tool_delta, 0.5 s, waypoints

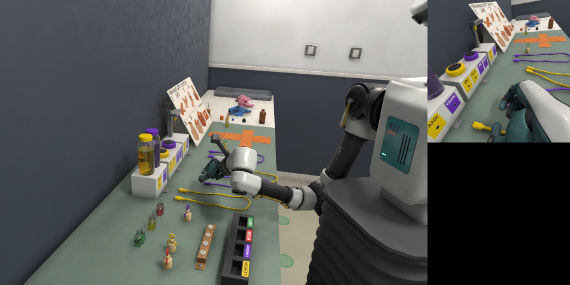R -21 502 937, -69 71 12, 17 0 99, 12, tips 17 27 106, 18 65 107, 6 44 74, -10 40 66, -22 40 59. Base. Camera 573, 2 37 93, 100 -5 0

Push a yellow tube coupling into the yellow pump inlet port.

R503499545501470498495t500504499i500497499m500500498r500500499l501500499 B500500500
